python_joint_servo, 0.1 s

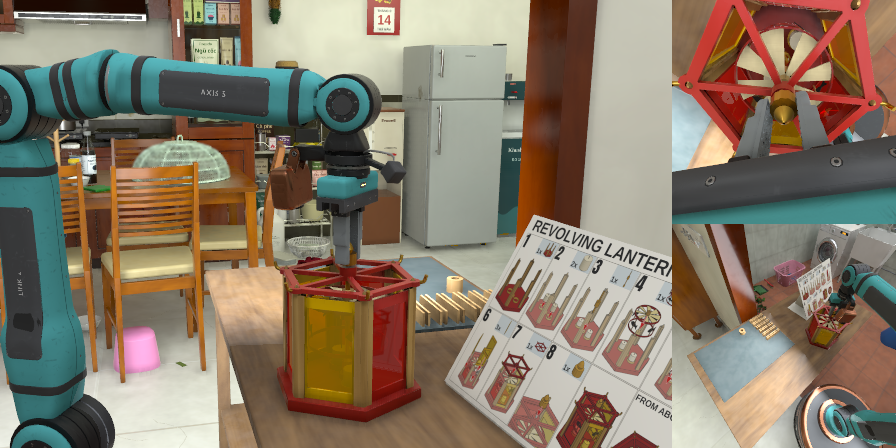R joints 33 -8 102 0 86 -165, 493 -278 218, 0 0 -100, -74 -67 0, 25. Camera 124 -1265 491, 33 92 -21, 94 -33 1
arm.servo_j([0.574, -0.140, 1.779, 0.004, 1.501, -2.878])
arm.gripper.move(0.025)

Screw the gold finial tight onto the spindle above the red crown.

arm.servo_j([0.575, -0.138, 1.779, 0.008, 1.506, -2.392])
arm.gripper.move(0.000)
